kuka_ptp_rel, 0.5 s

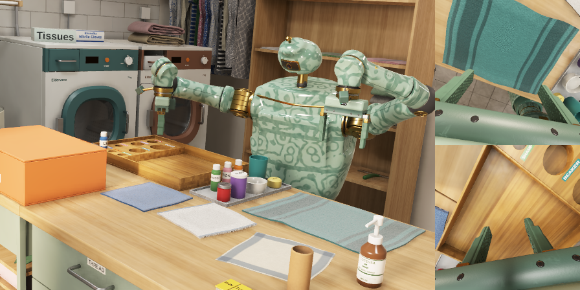R joints 124 70 -92 107 -127 132 -134, 462 -375 145, 1 -1 -100, -83 -56 0, 56. L joints 138 49 -101 89 162 -134 89, 516 297 234, 1 1 -100, -4 -100 -1, 110. Torso joints 228. Base. Camera 2022 754 545, -85 -48 -22, -51 86 8

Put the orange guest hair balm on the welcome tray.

R: PTP_REL {A1 -3.56, A2 -10.79, A3 4.64, A4 6.07, A5 5.25, A6 -3.76, A7 7.66}
